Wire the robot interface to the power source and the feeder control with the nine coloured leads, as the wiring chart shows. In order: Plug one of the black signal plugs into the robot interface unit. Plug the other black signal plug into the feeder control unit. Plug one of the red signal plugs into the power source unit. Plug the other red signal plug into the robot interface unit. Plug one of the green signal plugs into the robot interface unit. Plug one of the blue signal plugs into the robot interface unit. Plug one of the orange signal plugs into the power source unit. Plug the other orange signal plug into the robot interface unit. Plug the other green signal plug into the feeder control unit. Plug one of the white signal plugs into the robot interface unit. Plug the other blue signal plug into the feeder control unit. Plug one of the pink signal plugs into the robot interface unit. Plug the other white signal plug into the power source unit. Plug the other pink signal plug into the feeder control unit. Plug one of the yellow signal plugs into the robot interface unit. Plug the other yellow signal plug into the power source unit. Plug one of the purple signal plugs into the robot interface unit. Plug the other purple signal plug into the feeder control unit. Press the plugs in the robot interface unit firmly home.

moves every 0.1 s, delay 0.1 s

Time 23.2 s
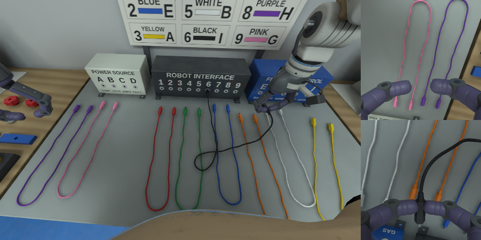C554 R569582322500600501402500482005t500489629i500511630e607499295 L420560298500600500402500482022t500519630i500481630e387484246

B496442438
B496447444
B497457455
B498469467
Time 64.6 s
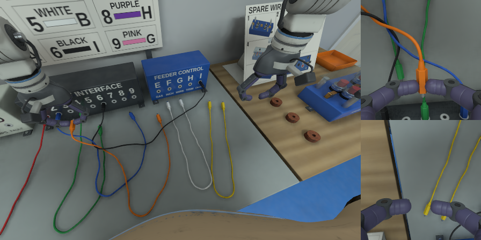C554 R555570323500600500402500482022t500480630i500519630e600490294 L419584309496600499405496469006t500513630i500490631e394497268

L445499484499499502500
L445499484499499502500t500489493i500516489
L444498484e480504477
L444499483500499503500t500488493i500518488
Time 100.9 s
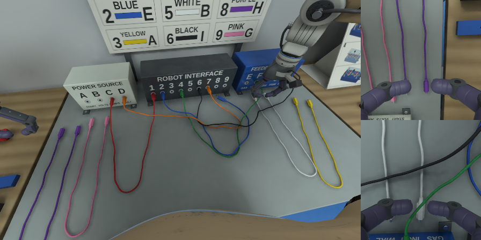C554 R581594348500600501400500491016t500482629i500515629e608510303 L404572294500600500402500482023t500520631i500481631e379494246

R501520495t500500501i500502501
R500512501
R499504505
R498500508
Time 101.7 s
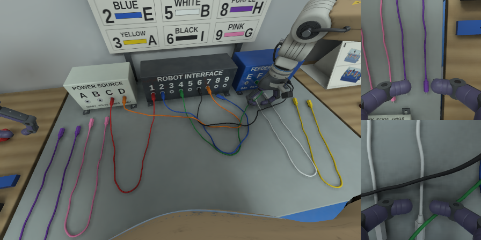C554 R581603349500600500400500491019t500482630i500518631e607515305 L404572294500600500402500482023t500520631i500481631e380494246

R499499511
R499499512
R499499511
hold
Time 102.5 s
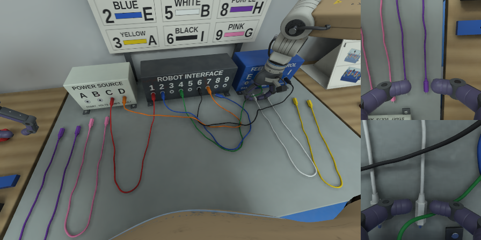C554 R580604356500600500400500491019t500482630i500518631e601516309 L404572294500600500402500482023t500520631i500481631e380494246

Rt500505500i500495500
hold
Rt500505500i500495500
Rt500503500i500494500
Rt500499499i500498499
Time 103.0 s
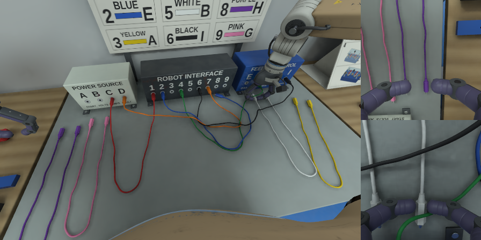C554 R580604356500600500400500491011t500487630i500514631e601516309 L404572294500600500402500482023t500520631i500481631e380494246

R500499498500500499500t500506496i500487493
Rt500514490i500477484
Ri500477484
R501497493t500511493i500482489
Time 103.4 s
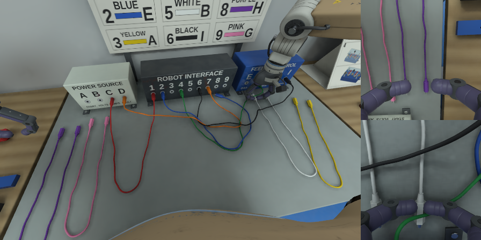C554 R580603356501600500400501491006t500488629i500511630e601515309 L404572294500600500402500482023t500520631i500481631e380494246

R502495484t500512493i500481488
R502491474t500513492
R503488467i500480486
R503482471t500514491i500479485
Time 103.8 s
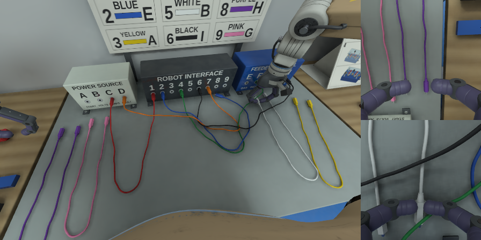C554 R581601348501600501400501491005t500488629i500510630e606514306 L404572294500600500402500482023t500520631i500481631e380494246

R501475485
R500477495t500515490i500477484
R499487499
Ri500476483
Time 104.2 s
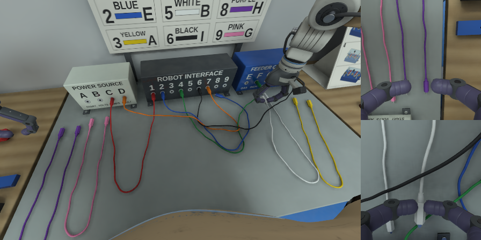C554 R581593343500600501400500491005t500489629i500511630e611511301 L404572294500600500402500482023t500520631i500481631e380494246

Rt500516489i500475482
hold
R499490497t500517488i500474480e496490498
R495475495e493479494
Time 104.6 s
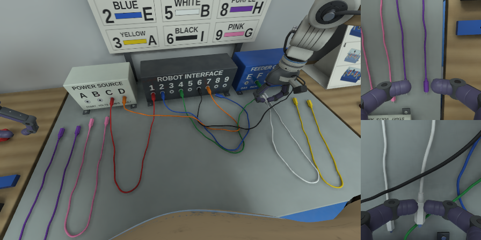C554 R581593343500600500400500491005t500489630i500510631e611510301 L404572294500600500402500482023t500520631i500481631e379494246

R485469487500499500500i500473479e491476493
R471477477500498500500e489478494
R460487470e487483498
R455492469499499500500e483488503
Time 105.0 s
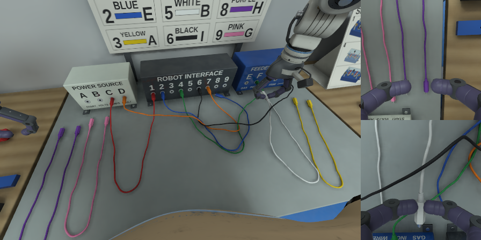C554 R573583337501600501401501489005t500489630i500510631e609502298 L404572294500600500402500482023t500520631i500481631e379494246

R453495474499499501500e477492509
R449497481499498501500e468493513
R446499487e462494515
R446500489499499501500
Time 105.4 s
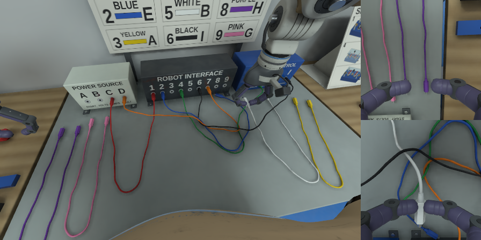C554 R552582327501600500401501487005t500489630i500510631e599497300 L404572294500600500402500482023t500520631i500481631e380494246

R446499489500499501500
R447499489500498501500
R449499494
R451500502500499501500
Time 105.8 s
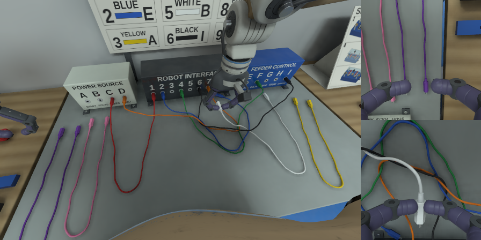C554 R530582323501600500401501485005t500489630i500510631e581495305 L404572294500600500402500482023t500520631i500481631e380494246

R460503516500499501500e456505504
R476506535500498501500e464508503
R488512546e470518507
R494521547501499501500
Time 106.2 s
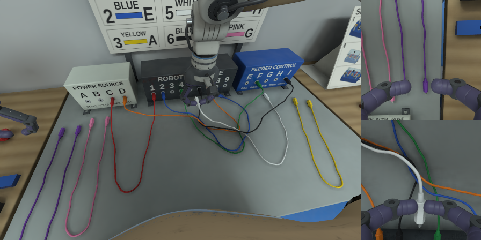C554 R516584333501600499401501483005t500489630i500510631e564497307 L404572294500600500402500482023t500520631i500481631e380494247

R496524538
R498519528502499500500
R499511518
hold
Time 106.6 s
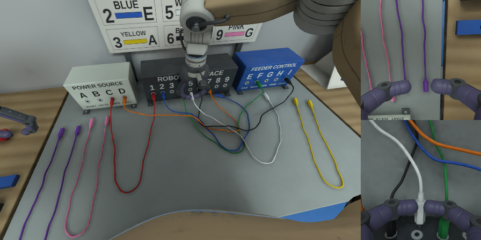C554 R513593347501600499402501482005t500489630i500510631e553507310 L404572294500600500402500482023t500520631i500481631e380494246

Rt500518487
hold
hold
hold
R502500499
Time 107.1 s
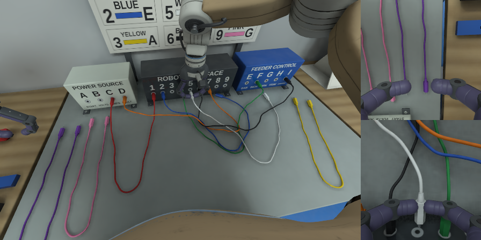C554 R513593349501600500402501482005t500489630i500511631e551508310 L404572294500600500402500482023t500520631i500481631e380494246

R503500499
hold
R502500499
hold
hold
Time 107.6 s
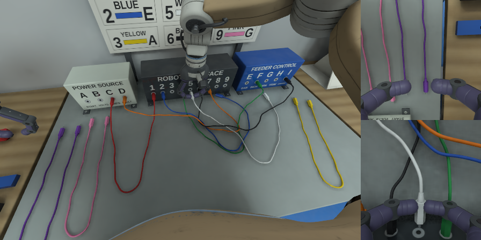C554 R513593349501600500402501482005t500489630i500511631e552508310 L404572294500600500402500482023t500520631i500481631e380494246

R501499502
R501498506
R500499507
R500499507
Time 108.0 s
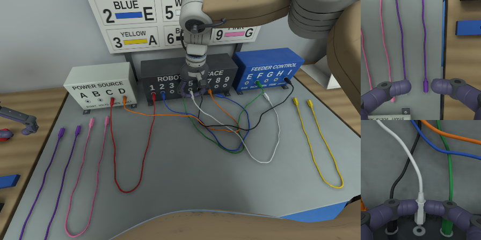C554 R513593350501600500402501482005t500489630i500510631e551509310 L404572294500600500402500482023t500520631i500481631e380494246

R500498508
R500499509
R499499509
R499499508
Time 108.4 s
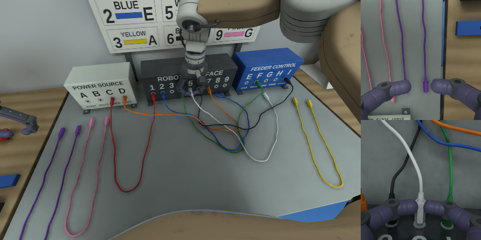C553 R513593353501600499402500482005t500489630i500510631e548510310 L404572294500600500402500482023t500520631i500481631e380494247

R500499507
hold
hold
R501499501t500514490i500478484
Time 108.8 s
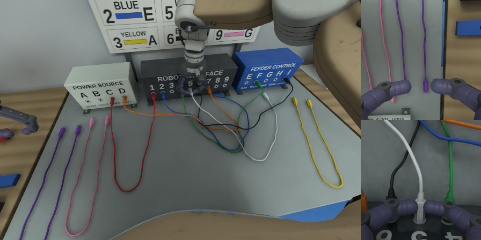C553 R512593354500600499402500482005t500489630i500510631e546511310 L404572295500600500402500482023t500520631i500481631e380494247

R501499499t500505497i500492496
Rt500499500i500501500
R502497498t500497500i500503500
R504486494t500495500i500505500
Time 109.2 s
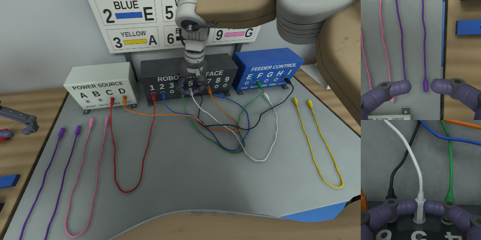C554 R512593354500600500402500482007t500487630i500511631e547510310 L404572294500600500402500482023t500520631i500481631e380494247

R508476489500499500500t500492500i500509500
R522477489500495500500t500495500
R537486493499489500500i500504500
R546494498499486500500
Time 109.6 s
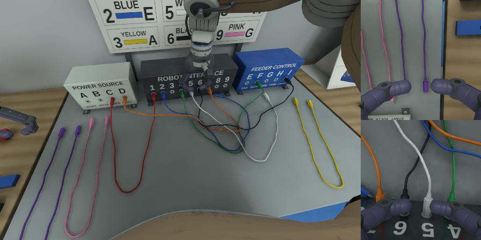C554 R518585351501600501403501477022t500480630i500519631e553504309 L405572294500600500402500482023t500520631i500481631e380494246

R549497501499484500500
R549499503500484500500
R548499503500484500500
R549499503500484500500e532502500
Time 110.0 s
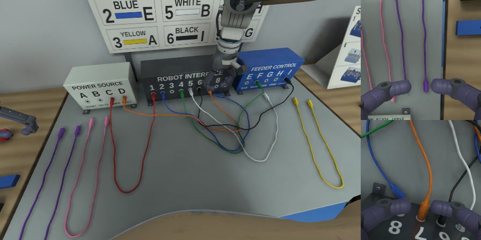C554 R538585352500600501410500456022t500480630i500519631e570500309 L404572294500600500402500482023t500520631i500481631e380494246

R547501503500484500500e530506501
R537509502500488499500e522509502
R523516501500492499500e513512504
R512512500e506511505
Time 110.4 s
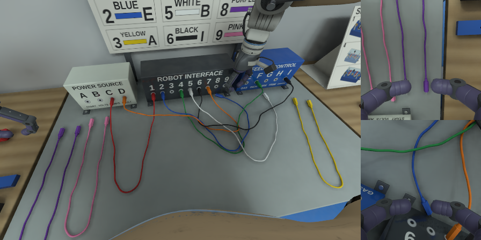C554 R554587353500600500421500439022t500480630i500519631e584501308 L404572294500600500402500482023t500520631i500481631e379494246

R504504499
R501499498500500500500
R500499498
hold
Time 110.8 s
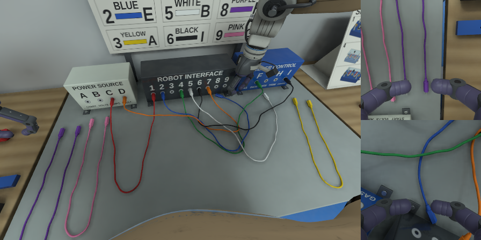C554 R556590353500600500422500437022t500480630i500519631e586504309 L404572294500600500402500482023t500520631i500481631e380494246

hold
hold
R499498499
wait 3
R499516500t500503499i500497498
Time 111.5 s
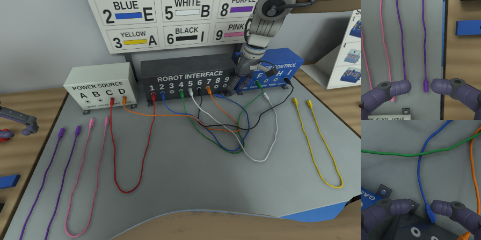C554 R556590353500600500422500437022t500480630i500519631e586504309 L404572294500600500402500482023t500520631i500481631e380494246

R498532501t500505498i500494497e498525512
R499534501t500502500i500498499e499528512
R501527500t500502499i500497499e499520508
R501515499t500498501i500501501e498510504
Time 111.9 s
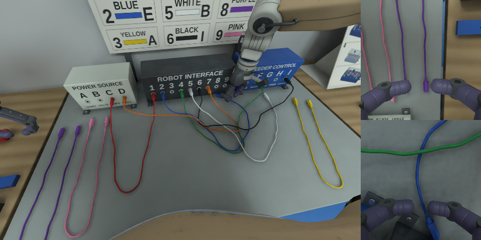C554 R555601354500600500422500437015t500484629i500516629e586511312 L404572294500600500402500482023t500520631i500481631e380494246

Re498504502
hold
Ri500501501
Rt500505500i500496501
hold
